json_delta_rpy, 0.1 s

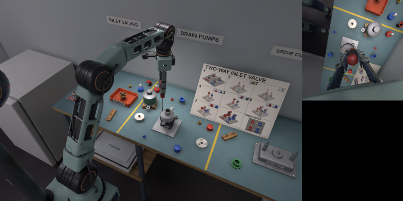R 552 -94 248, -1 0 -100, 84 55 -1, 31. Base. Camera -159 -410 868, 65 35 -68, 45 -89 -2

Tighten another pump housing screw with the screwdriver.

{"arm": {"position": {"x": -0.4, "y": -0.7, "z": 0.0}, "rotation": {"roll": 0.0, "pitch": 0.0, "yaw": 11.8}, "grip": 0.00}}
